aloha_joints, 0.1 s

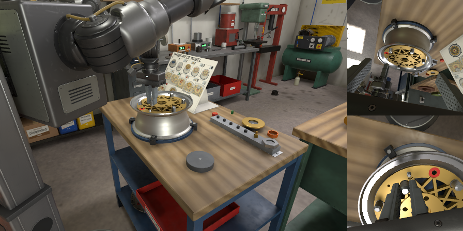R joints 113 24 -115 139 -64 3 -155, 367 -178 168, 0 0 -100, 7 100 0, 16. L joints 104 32 -92 89 -66 41 51, 535 110 307, -21 -60 -77, 94 -33 0, 110. Torso joints 796. Base. Camera -295 -621 477, 80 42 -43, 46 -89 -1
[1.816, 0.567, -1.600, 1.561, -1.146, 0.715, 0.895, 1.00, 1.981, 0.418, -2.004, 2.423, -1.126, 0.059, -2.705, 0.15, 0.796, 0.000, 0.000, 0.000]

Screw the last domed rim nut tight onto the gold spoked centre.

[1.816, 0.566, -1.600, 1.561, -1.146, 0.715, 0.897, 1.00, 1.945, 0.382, -2.000, 2.424, -1.128, 0.022, -2.783, 0.00, 0.796, 0.000, 0.000, 0.000]
